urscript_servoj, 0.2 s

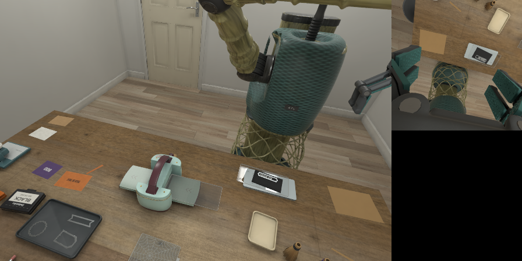R joints 132 19 79 94 129 92 -109, 630 84 1141, 0 0 -100, 0 -100 0, 112. Torso joints 453. Camera 1115 -222 1370, -76 -19 -62, -29 96 5
servoj([2.3026, 0.3368, 1.3812, 1.6328, 2.2582, 1.6083, -1.9001])
rq_move(0)
set_torso([0.453])

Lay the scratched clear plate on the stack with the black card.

sync()
